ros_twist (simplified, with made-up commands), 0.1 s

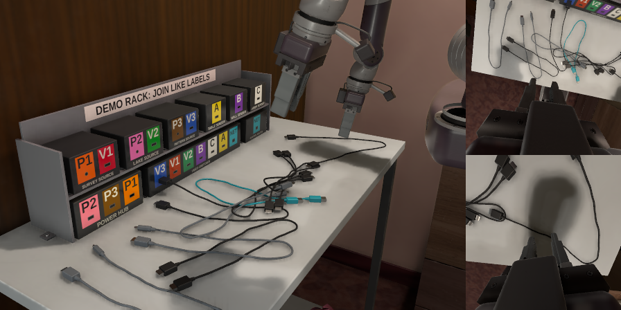R 398 -224 75, 17 6 -98, 26 -97 -1, 32. L 349 297 282, 30 1 -95, 3 -100 0, 30. Base. Camera 38 977 490, 48 -79 -38, -85 -52 1

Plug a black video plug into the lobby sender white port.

right_twist: {linear: {x: 0.051, y: 0.196, z: -0.018}, angular: {x: 0.25, y: -0.31, z: 1.18}}
right_gripper: {position: 0.032}
left_twist: {linear: {x: -0.017, y: -0.007, z: 0.025}, angular: {x: 0.00, y: 0.08, z: -0.09}}
left_gripper: {position: 0.030}
cmd_vel: {linear: {x: 0.000, y: 0.000}, angular: {z: 0.00}}
